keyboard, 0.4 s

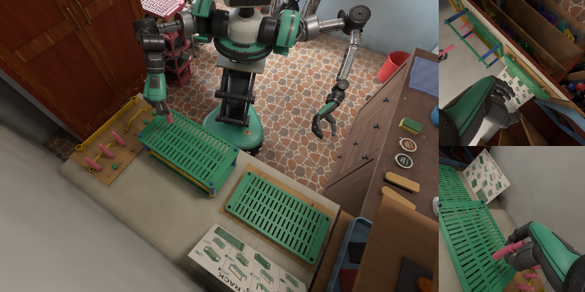R -195 645 491, 1 100 0, -5 0 -100, 14, tips 15 31 124, 25 60 126, 6 60 125, -10 43 56, -22 41 51. L 477 807 475, 15 20 -97, 94 -33 8, 34, tips 15 -23 125, 21 -71 125, 4 -71 125, -12 -72 122, -27 -74 109. Base. Camera 1820, 1 89 46, 100 -1 0

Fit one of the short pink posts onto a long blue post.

R> d107 f10 s39 x14 L> x1
